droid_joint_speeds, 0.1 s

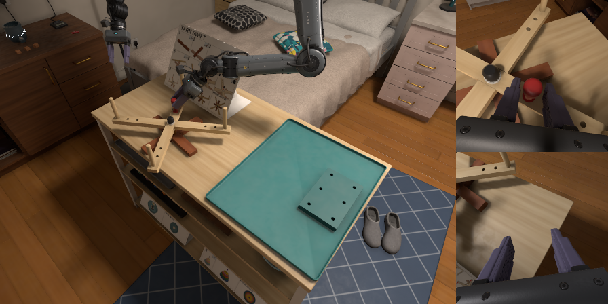R joints 38 88 -85 117 -11 -6 -116, 386 -362 185, 49 37 -79, 60 -80 0, 56. L joints 6 29 -64 108 10 -44 -155, 378 -18 122, 57 -44 -69, -62 -79 -1, 35. Torso joints 590. Base. Camera 948 739 825, -52 -44 -74, -64 76 0

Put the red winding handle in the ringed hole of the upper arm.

[0.00, 0.00, 0.00, 0.00, 0.00, 0.00, 0.00, 0.40, 0.00, 0.00, 0.00, 0.00, 0.00, 0.00, 0.00, 0.58, 0.000, 0.000, 0.000, 0.00]
